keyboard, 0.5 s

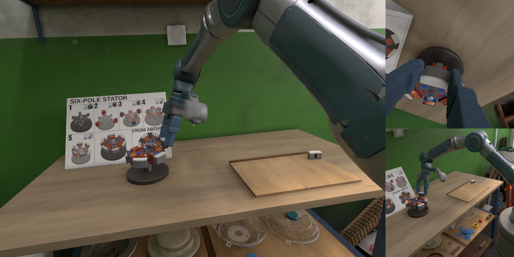R -98 233 675, -30 94 -16, 46 0 -89, 43. Base. Camera 344, -1 27 96, 100 5 0

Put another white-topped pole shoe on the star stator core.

> a5 f8 s2 x10
